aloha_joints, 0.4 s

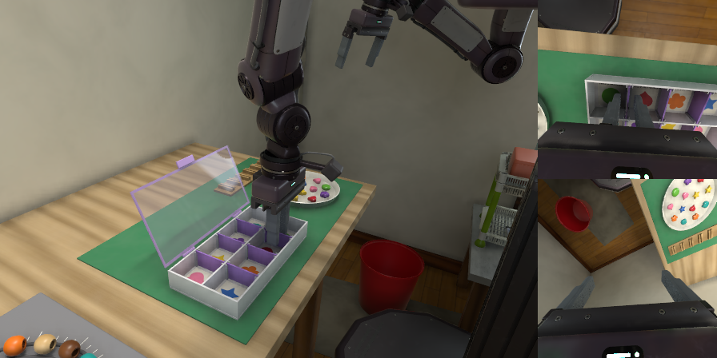R joints 0 13 -34 133 2 -114 49, 377 -74 1065, 26 -4 -97, 26 97 2, 110. L joints 66 74 -122 105 -36 -20 123, 283 380 812, 0 0 -100, -15 99 0, 21. Torso joints 871. Camera -19 819 1169, 54 -73 -42, -79 -61 3
[1.148, 1.284, -2.137, 1.839, -0.633, -0.352, 2.139, 0.19, -0.005, 0.231, -0.586, 2.321, 0.028, -1.986, 0.857, 1.00, 0.871]

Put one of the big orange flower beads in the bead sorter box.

[1.151, 1.293, -2.136, 1.845, -0.635, -0.353, 2.135, 0.26, -0.006, 0.232, -0.586, 2.322, 0.028, -1.986, 0.858, 1.00, 0.871]
